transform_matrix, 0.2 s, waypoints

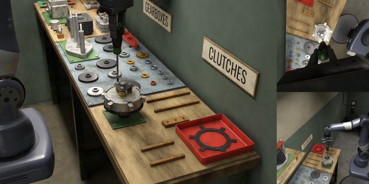R 432 115 308, -1 -1 -100, -82 -57 1, 31. Base. Camera 83 -880 715, 33 79 -51, 92 -39 0
matrix: 0.574 -0.819 -0.010 0.432 -0.819 -0.574 -0.005 0.115 -0.001 0.011 -1.000 0.308; gripper: 0.031
base: 0.000 0.000 0.000

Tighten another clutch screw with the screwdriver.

matrix: 0.901 -0.434 -0.006 0.434 -0.434 -0.901 -0.001 0.116 -0.005 0.003 -1.000 0.308; gripper: 0.021
